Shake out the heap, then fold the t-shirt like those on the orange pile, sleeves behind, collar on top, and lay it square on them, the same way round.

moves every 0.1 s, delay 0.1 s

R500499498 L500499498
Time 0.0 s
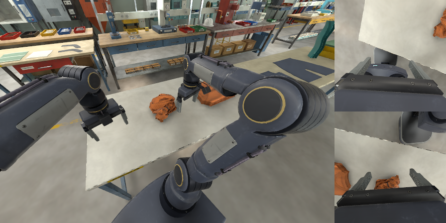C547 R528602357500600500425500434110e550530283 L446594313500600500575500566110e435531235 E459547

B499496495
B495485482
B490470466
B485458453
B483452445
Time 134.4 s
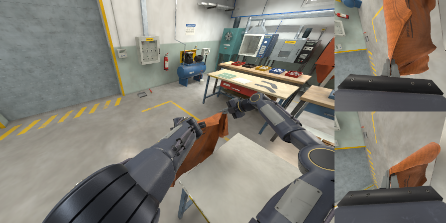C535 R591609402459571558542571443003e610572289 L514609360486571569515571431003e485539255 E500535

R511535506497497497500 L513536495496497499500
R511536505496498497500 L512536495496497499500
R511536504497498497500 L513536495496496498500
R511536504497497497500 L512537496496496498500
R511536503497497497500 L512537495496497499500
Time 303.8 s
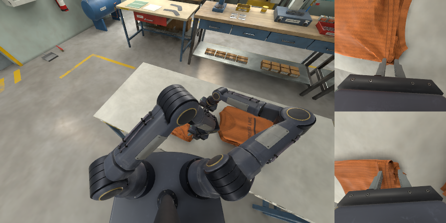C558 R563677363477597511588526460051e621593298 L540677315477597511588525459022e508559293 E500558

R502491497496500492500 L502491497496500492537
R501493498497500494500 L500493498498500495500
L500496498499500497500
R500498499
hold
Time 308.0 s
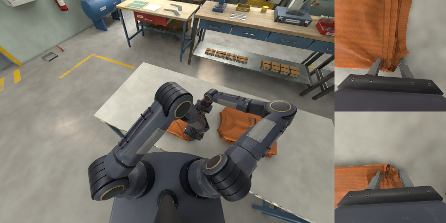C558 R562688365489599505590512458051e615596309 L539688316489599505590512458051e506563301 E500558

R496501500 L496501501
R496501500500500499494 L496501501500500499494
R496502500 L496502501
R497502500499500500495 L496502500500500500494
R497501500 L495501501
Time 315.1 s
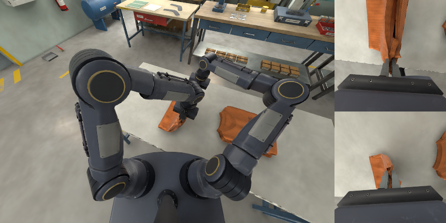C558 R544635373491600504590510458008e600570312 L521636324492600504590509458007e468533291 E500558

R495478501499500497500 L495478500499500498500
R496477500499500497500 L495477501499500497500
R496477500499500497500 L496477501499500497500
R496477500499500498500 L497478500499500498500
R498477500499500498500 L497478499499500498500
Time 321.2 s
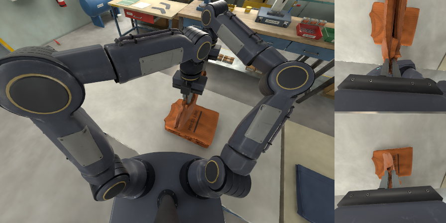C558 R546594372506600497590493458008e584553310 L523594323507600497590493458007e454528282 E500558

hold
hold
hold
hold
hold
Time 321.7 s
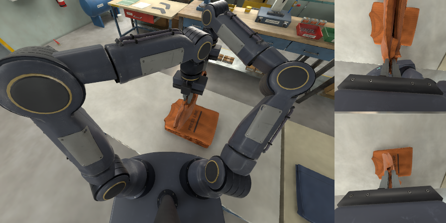C558 R546594372506600497590494458008e584553309 L523594323507600497590493457007e453528282 E500558

hold
hold
hold
hold
hold
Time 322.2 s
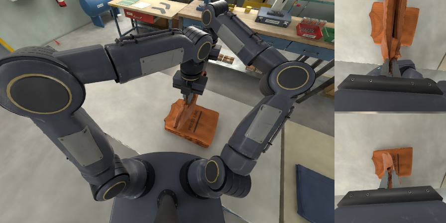C558 R546594372506600497590494458008e584553309 L523594323507600497590493457007e453528282 E500558

hold
R504499498 L504499497
R509499496500500499500e502495494 L510499496500500499500
R514499494499499498500e502492490 L516500494499499498500
R517499493 L519500492
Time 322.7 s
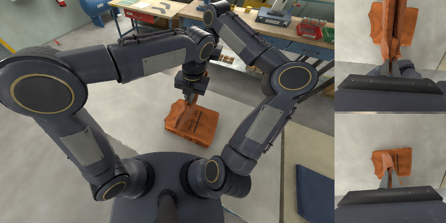C558 R548594372506600497590493458008e585552308 L524594323507600497590493457007e455528282 E500558

R519499493499499498500 L521499492499499498500
R520499493499499497500 L522499492
R519500493 L521500492499499498500
R519500492499499498500 L520500492499499497500
R519499492499499498500 L520500491
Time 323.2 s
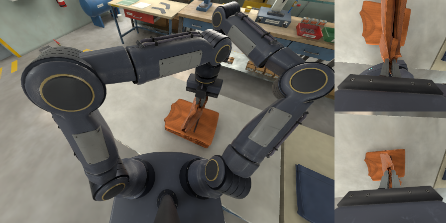C558 R558594369510599496591489459008e589549303 L535594319510599496591490459007e462529284 E500558

R519499492499499497500 L520500491500499498500
R519500492 L520500491499499498500
R519500491499499498500 L520500491499499498500
R518500491499499498500 L520501491499499498500
R519500491499499497500 L520501490499499497500
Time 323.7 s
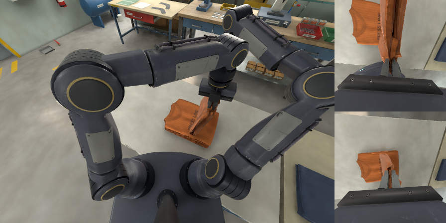C558 R570595365513599494591485461008e593547297 L548594315514599494591485461007e469531285 E500558

R518501491499499497500 L520501490
R519501490 L519501490499500497500
R519502490500500498500 L520503489499500497500
R518503490499499497500 L519504490499499498500
R517505490499499497500 L518505490499499498500
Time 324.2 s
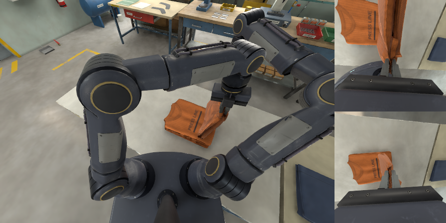C558 R581596360517598493591481462008e596545290 L560596310518598492590481462007e476533286 E500558

R517506491499500498500 L518505490500500497500
R517506491499500498500e507501492 L518507490500500497500
R518507490499499497500 L518507490499499498500
R518508490 L518508490499499498500
R516507490499500498500 L517508490499500498500
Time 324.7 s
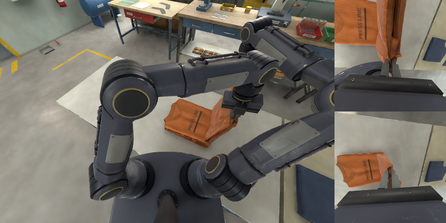C558 R591600355522597491590477463008e599544285 L571600305521597491590477463007e484536286 E500558

R512505492499500498500 L513506491499500498500
R509504494 L509504493
R504502496
L500500498500500499500
hold
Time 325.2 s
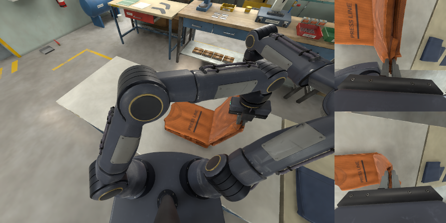C558 R598603352524597490590475464008e600544281 L578603302523597490590475464007e489539286 E500558

hold
hold
hold
hold
hold
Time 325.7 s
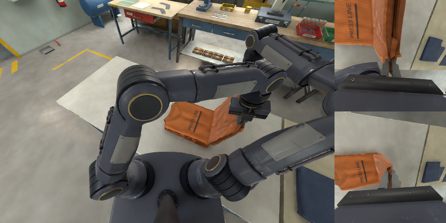C558 R598603352524597490590475464008e600544281 L578603302524597490590474464007e488539286 E500558

hold
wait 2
R500501498500500499500 L500501499500500499500
R502504498500500498500 L501504499
R502508498499499497500 L502508498500500498500
R501510499499499497500 L501511498499499497500
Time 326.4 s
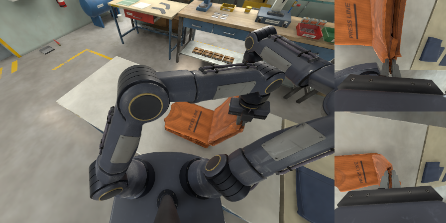C558 R598604352525596490589473464008e600544281 L578604302525596490589473464007e489539286 E500558

R498510500499500497500 L497510500499500496500
R494508501499501497500 L493507502499500496500
R491505503499500497500 L490504503499500497500
R489503503499500497500 L488503503499500498500
R489502503499500497500 L488503503499501498500
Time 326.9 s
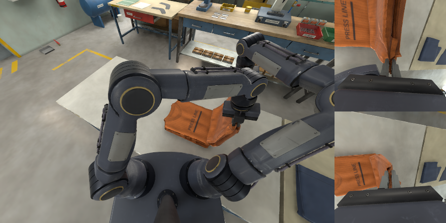C558 R596610353530595488588468465008e600545284 L576609303530595488588467464007e485538288 E500558

R489502504499500497500 L488503504499501498500
R489503504 L488503504499500498500
R489503503499501498500 L488503504499500498500
R488503503 L489503504499500498500
R488503504500500498500 L488503504499500498500
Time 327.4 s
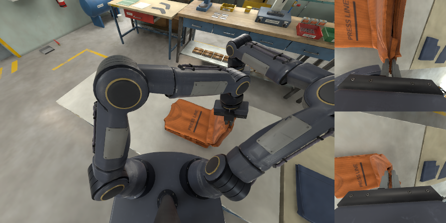C558 R591612356534593486586463464008e598547290 L570612306534593486586464465007e478536290 E500558

R489503504499500497500 L488503503500501498500
R489503504 L488503504500500498500
R489503504499500498500 L488504504499500498500
R489504504500500498500 L488504504499500498500
R489505503500500498500 L488505504499501498500
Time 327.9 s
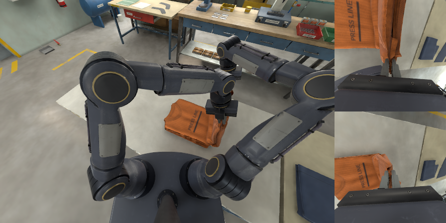C558 R585614358537592485585460465008e596549296 L564614308537592485585460465007e472535292 E500558

R489505503499500498500e498508512 L489505503499501498500
R489505503499500498500 L489505503
R490506503499501498500 L489506503500500498500
R490506503 L489506503
R490506503500500498500 L490506503499500499500
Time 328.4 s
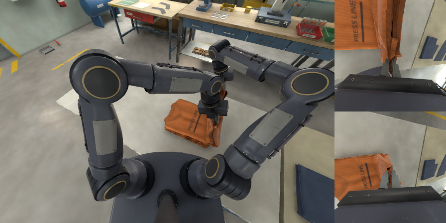C558 R580617360540590483583457465008e594553302 L559617311539590484583457464007e467535295 E500558

R491506503500500498500 L490507504499500499500
R491507503 L490508503499501498500
R491507503499500499500 L490507503
R491507502499500498500 L490508503500500499500
R491508502 L491508503500500499500
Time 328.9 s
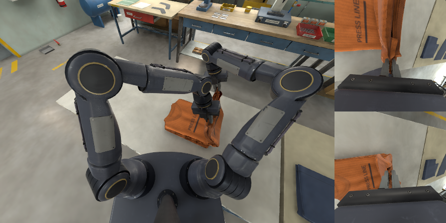C558 R576622363541589482582455465008e592555307 L554622313541589482582455464007e463536297 E500558

R491508502500501498500 L491508502499500498500
R493507502 L492506502
R495504501 L494504501
L497502500
R499500499
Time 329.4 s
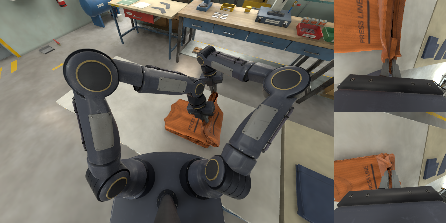C558 R572626364543588481581453464008e589558311 L550626315543588481581453465007e461537299 E500558

hold
R499499499
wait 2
R497499500499500499500 L497499499500501499500
R495499501 L495499500
R493498501 L492499502
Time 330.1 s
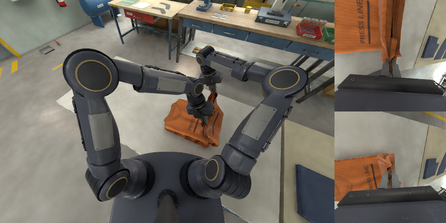C558 R571626365543588481581453464008e589558312 L549626315544588481580452464007e460537300 E500558

R492498501500500498500 L491499502499500499500
R491498502e488499506 L490499502
R490499503499501498500e486498506 L490499502500501499500
R490498503e486499506 L490499502500501498500
R490499503499500499500e488500506 L490500503499501498500
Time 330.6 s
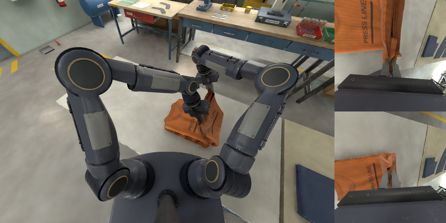C558 R567626366545587479579450464008e584558314 L545626317545587480579451464007e456537300 E500558

R491499502499500499500e488500506 L490500503
R491500502e488500505 L491500502499500499500
R491500503500500498500 L491500502
R491500503 L491500503500500499500
R491500503499500498500 L490500503500500498500
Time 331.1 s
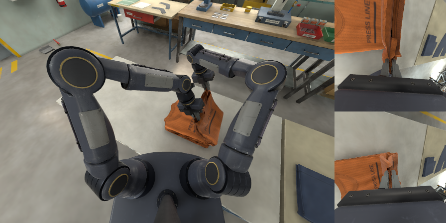C558 R562626368547586479578448465008e578558317 L540626319546586479578449464007e452537301 E500558

R492501502e488502506 L491501503
R493501502500500499500e489499503 L493501502499500499500
R495500501e491499503 L495500501
R497499500500500499500 L497500500
hold
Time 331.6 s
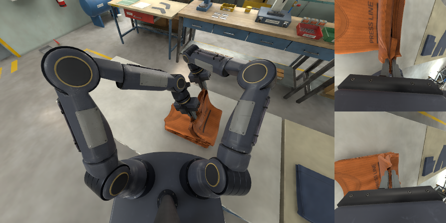C558 R559627370548585478577447465008e573558319 L537627321548585478577447465007e448538302 E500558

hold
hold
hold
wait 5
R498501500 L497501500
R496503501 L495503501
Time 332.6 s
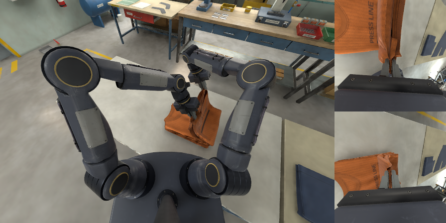C558 R559627370549584478577447465008e572558319 L537627321548585478577447465007e448538302 E500558

R493505502 L493505502500501499500
R491507502 L491507502
R491508503 L491508503
R491508503 L491508503
R492508503 L491509503
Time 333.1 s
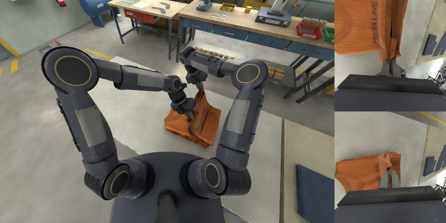C558 R556630371549584478577446465008e570561322 L533630322549584477576446464007e446539303 E500558

R492508502 L491508503
R491508502500500499500 L491508503
R492508503 L492508503500500499500
R492509503 L492509503
R492509503 L492510502
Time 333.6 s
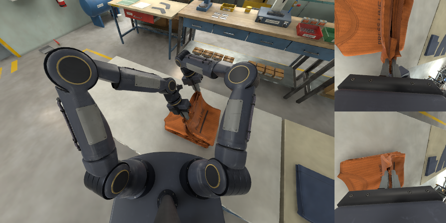C558 R551635374549584478576446465008e566565325 L528635324549584477576446464007e444541306 E500558

R492509502 L492510502
R492509502 L492509502
R492510502 L492509503
R493510502500501499500 L492510503500500499500
R493510502 L493510502
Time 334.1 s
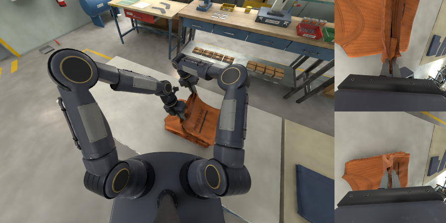C558 R547641376549584478576446465008e562569328 L524641326549584477576446464007e442544308 E500558

R493509502 L493510502
R494509501 L493510502
R494510502 L493510502
R494510502499500499500 L494510502
R494510502 L494511502499500499500
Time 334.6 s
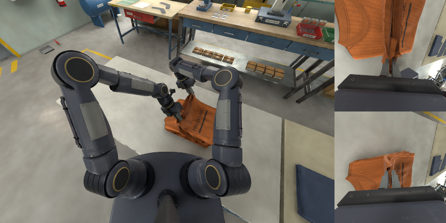C558 R543646377550584477576445464008e558573330 L521646328550584477576445464007e440547311 E500558

R494510502 L494510501
R494511501 L494510501
R495511501 L495511501
R495511501 L495511502
R495511501 L495511502
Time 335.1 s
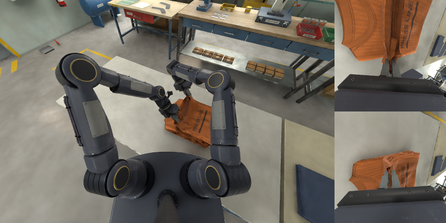C558 R540653379550583476575444465008e554579333 L517653329551583476575444465007e438551315 E500558

R495511501 L495511501
R496511501 L496512501
R497511501 L496512501
R497511501 L496512501
R496512500 L496511501
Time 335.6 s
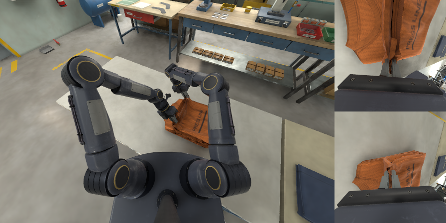C558 R538659380550583476575444465008e551583334 L515659331551583476575444465007e437555318 E500558

R496512500 L497512501
R497511501 L497511500
R498509500 L497509500
R499506499 L498506500
R499503499 L500503500
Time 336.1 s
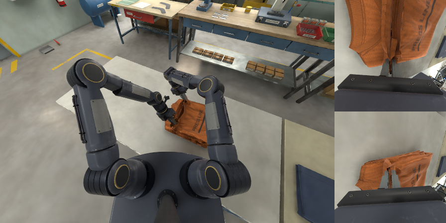C558 R536666381550583476575444465008e549588335 L513666331551583476575444465007e437559321 E500558

hold
L500500499
hold
hold
L500499499
R501499499
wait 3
R500500499500500499500 L499500499500500499500
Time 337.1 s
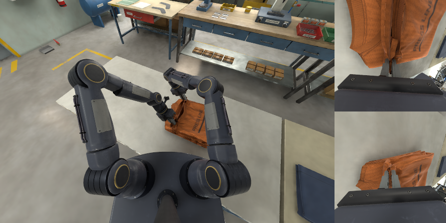C558 R535667381550583476575444465008e548589335 L513667332551583476575444465007e437560322 E500558

R499501500 L498501500
R497503501500499499500 L497503501
R496504501 L496503501
R496504501500500499500 L496504501500499499500
R497504501499500499500 L496505501
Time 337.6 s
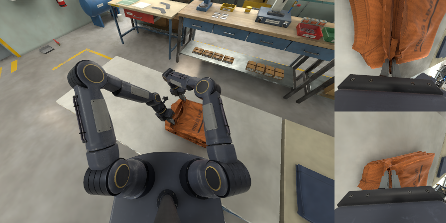C558 R534669382551582477575443466008e546590336 L511669332551582476575443465007e435561322 E500558

R497505501499500499500 L497505501499500499500
R497506500500500499500 L497505501
R498506500500500498500 L497506500500500499500
R498506500 L498507499500500499500
R499506500 L499506499
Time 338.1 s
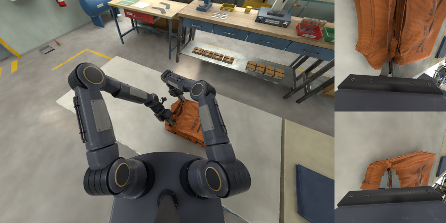C558 R532672383554581475573441466008e542595336 L510672334554581476573441466007e432565324 E500558

R500506500 L499505499
L499504499
hold
hold
R502503499500499500505
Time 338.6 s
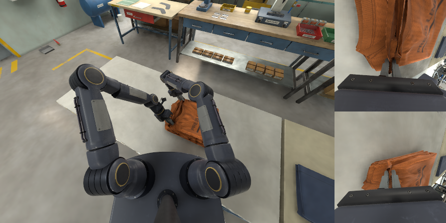C558 R532672383554580475573441466008e541597337 L510672334555580476573440466008e432566325 E500558

R502502499500500501510 L499502499500500501503
R502501500501500501503 L499501499
R503501500501500501511 L499500499500500502511
R502500499 L498499498
R502498499501500501505 L499497498500501502504
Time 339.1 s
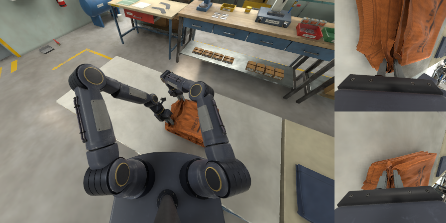C558 R532672383554581475573441466012e541596336 L509672334554580475573441467019e432566324 E500558

R501497499
R501497499 L501498499
hold
L500499499
hold
hold
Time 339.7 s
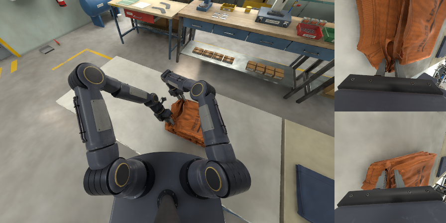C558 R532671383553581476574442466023e542595336 L509671333553581475574442466023e432565324 E500558

hold
hold
L501500499
L502500498
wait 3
R498499500 L498499500
R496498501500500501500 L496498502501500501500
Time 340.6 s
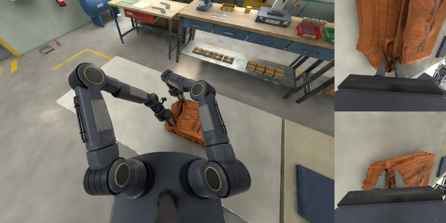C558 R532671383553581476574442466023e542595336 L509671333553581475574442466023e433565324 E500558

R493497501501500502500 L493497503501500502500
R491497502 L491496503501500502500
R490496503501500502500 L491496504501499502500
R490496503501500502500 L490496504501499502500
R490496503501500502500 L491496503501500502500
